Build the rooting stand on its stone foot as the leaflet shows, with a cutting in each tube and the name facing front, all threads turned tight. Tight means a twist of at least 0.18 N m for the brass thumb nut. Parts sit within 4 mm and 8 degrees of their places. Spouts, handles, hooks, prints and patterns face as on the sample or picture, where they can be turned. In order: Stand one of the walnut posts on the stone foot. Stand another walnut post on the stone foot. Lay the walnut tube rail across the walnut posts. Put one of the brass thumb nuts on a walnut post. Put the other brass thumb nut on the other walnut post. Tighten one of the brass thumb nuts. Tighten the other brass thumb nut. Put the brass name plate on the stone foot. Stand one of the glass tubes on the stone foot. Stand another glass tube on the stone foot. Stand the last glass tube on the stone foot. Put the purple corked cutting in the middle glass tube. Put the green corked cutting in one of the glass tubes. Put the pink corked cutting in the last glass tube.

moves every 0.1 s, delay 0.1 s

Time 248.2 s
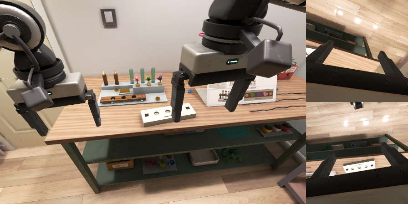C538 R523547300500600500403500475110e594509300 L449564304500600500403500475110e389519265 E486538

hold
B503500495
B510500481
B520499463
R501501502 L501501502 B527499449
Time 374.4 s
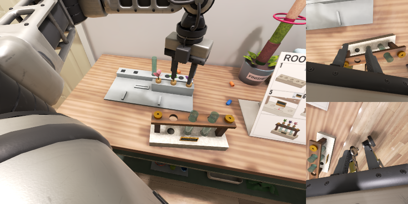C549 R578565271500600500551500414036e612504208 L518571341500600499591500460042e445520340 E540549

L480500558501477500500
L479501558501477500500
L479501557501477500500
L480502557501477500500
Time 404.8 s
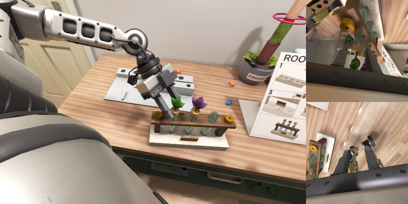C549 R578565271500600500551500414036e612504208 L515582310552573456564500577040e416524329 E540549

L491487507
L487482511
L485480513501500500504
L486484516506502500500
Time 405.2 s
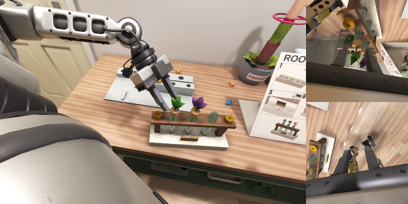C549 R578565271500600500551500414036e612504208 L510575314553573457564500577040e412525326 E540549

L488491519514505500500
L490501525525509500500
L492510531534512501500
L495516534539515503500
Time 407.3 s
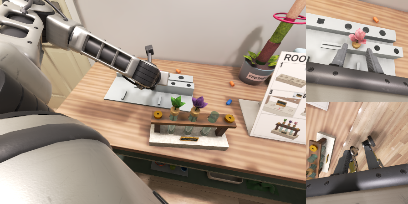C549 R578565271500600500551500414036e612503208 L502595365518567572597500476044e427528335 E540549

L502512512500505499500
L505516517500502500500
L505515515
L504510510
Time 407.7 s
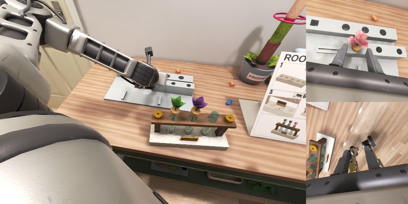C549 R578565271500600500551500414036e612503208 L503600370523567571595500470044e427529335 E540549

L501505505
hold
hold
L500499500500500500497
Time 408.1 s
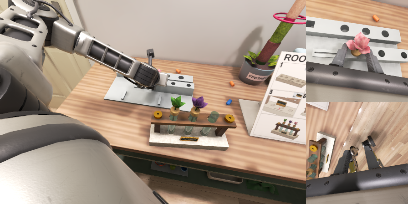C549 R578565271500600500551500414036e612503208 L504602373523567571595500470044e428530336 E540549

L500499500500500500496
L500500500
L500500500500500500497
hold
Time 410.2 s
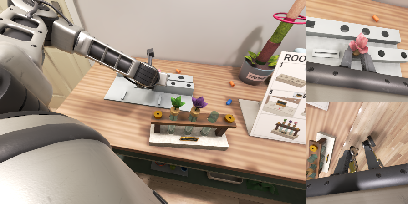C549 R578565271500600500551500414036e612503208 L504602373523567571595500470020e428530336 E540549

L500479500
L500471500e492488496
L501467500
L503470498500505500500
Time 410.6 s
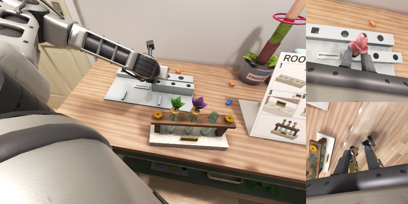C549 R578565271500600500551500414036e612504208 L504591373523567571595499470020e425527334 E540549

L505475495500512500500
L511476489500521500500
L517477482500530500500
L521480476500535500500
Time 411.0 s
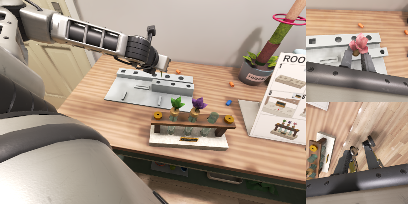C549 R578566271500600500551500414036e612504208 L509580368543567560581500442020e415526329 E540549

L523482472500536500500
L523485471500536500500
L522488471501535500500
L521489471501534500500
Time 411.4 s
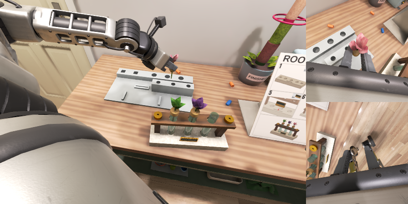C549 R578565271500600500551500414036e612504208 L519574355568567529540500408020e411525326 E540549

L521489470500534500500
L520489469500535500500
L520490467500537500500
L520489466500538500500
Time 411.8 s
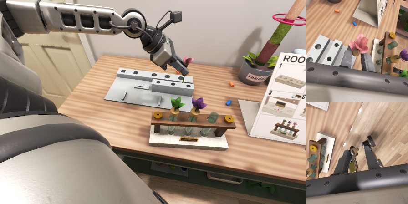C549 R578565271500600500551500414036e612504208 L527569344574567496495500400020e415523328 E540549

L519488466500538500500
L517488466500537500500
L516488467499537500500e543493515
L516489468499537500500
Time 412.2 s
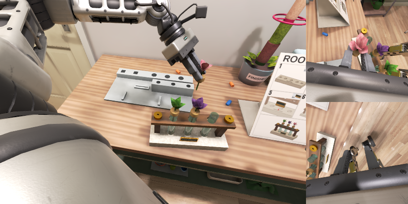C549 R578565271500600500551500414036e612504208 L536563327556567452436499423020e435520337 E540549

L516489469500537499500
L514492471500537499500
L512496473500537500500
L509501477500536500500
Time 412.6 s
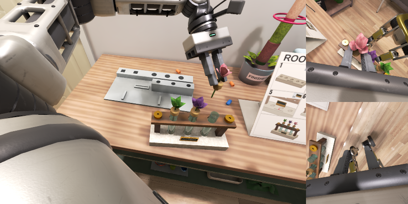C549 R578565271500600500551500414036e612503208 L542559314522567429404500470020e459520341 E540549

L506507483500535500500e555501493
L502513489500528500500e543498491
L501516494500519500500e529504493
L500518498501510500500e515510497
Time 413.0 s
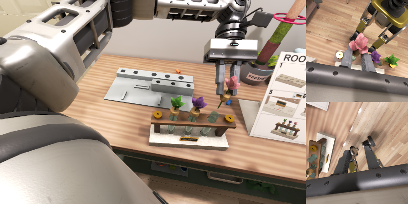C549 R578565271500600500551500414036e612503208 L544563309492567426401500510020e476520339 E540549

L499521499e506510500
L499522500e501508500
L500520500500500500500
L501512500
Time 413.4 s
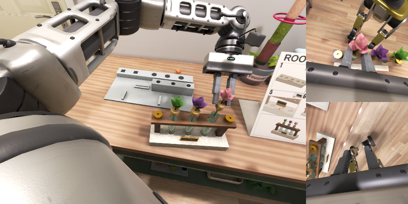C549 R578564271500600500551500414036e612503208 L544572309488567427401500516020e480524338 E540549

hold
hold
Re501496501 L500501500
L499504500
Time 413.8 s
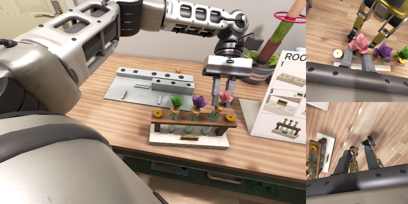C549 R578565271500600500551500414036e612503208 L544574309488567427401500516020e480525338 E540549

L499508500
L499510501
L500509501
L500510500
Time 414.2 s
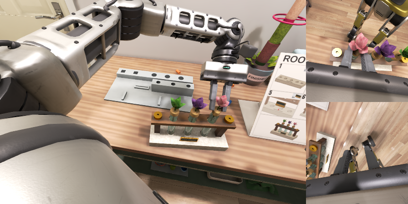C549 R578566271500600500551500414036e612504208 L544579309488567427401500516020e480527338 E540549

L500510499
L500510500500501500500
L499511500
L499509500
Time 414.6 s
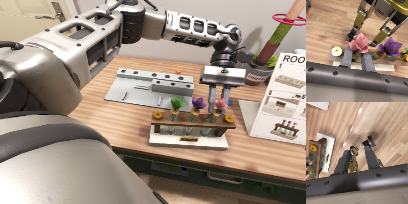C549 R578565271500600500551500414036e612504208 L544582309488567426401501517021e481529338 E540549

hold
hold
L499504500
L499501500501499500520
hold
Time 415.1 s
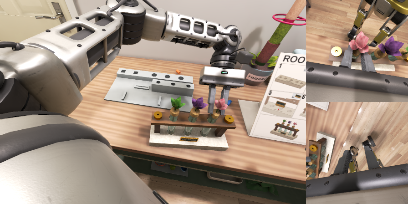C549 R578566271500600500551500414036e612504208 L544582309488567427401500516040e481529338 E540549

L500499500
hold
hold
hold
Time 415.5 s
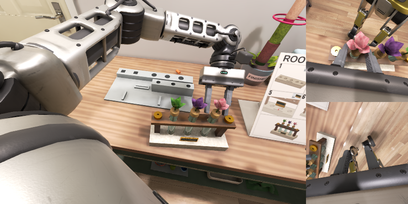C549 R578565271500600500551500414036e612504208 L544582309488567427401500516040e481529338 E540549

L501495506
L502489513
L503483518
L503479520
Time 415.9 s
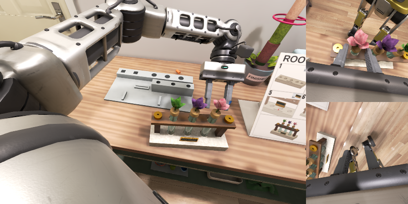C549 R578565271500600500551500414036e612504208 L544577314488567427401500516040e482527337 E540549

L500474518
L496469514
L491463511e493480501
L488459509e491476501
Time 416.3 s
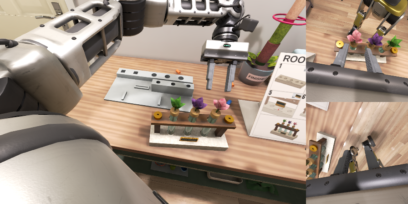C549 R578565271500600500551500414036e612504208 L543566320488567427401500516040e482524337 E540549

L488458508
L489461508
L491470506
L494479504
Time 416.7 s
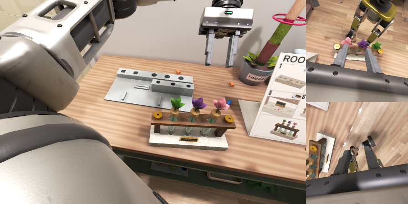C549 R578566271500600500551500414036e612504208 L538548324489567427401501516040e478515337 E540549

L497490502
hold
hold
hold
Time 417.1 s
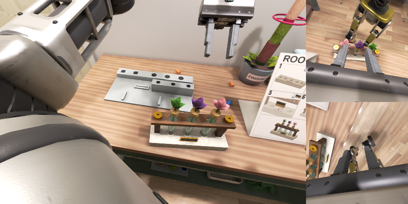C549 R578566271500600500551500414036e612504208 L537544324488567427401500516040e477513337 E540549

hold
hold
hold
hold
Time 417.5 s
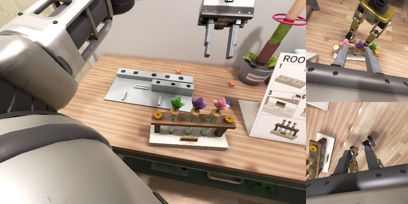C549 R578566271500600500551500414036e612504208 L537544324488567427401500516040e477513337 E540549

hold
hold
hold
hold
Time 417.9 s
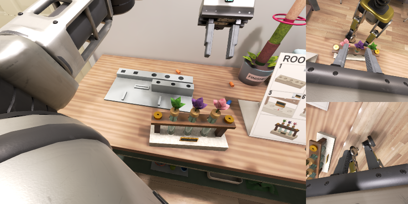C549 R578566271500600500551500414036e612504208 L537544324488567427401500516040e477513337 E540549

done
